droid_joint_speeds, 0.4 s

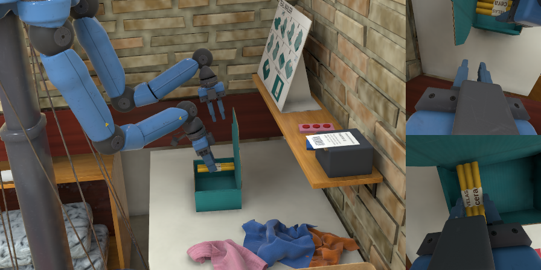R joints -43 14 80 -14 -79 44, 478 86 79, 34 0 -94, 0 -100 0, 42. L joints 8 10 109 12 -108 -94, 516 231 202, 20 -17 -96, -98 0 -21, 24. Torso joints 745. Base. Camera 445 -1567 946, 0 91 -41, 100 -3 -6

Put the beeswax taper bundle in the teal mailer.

[0.00, 0.06, -0.48, -0.03, 0.41, 0.10, 0.61, 0.00, 0.00, 0.00, 0.00, 0.00, 0.00, 0.74, 0.000, 0.000, 0.000, 0.000]
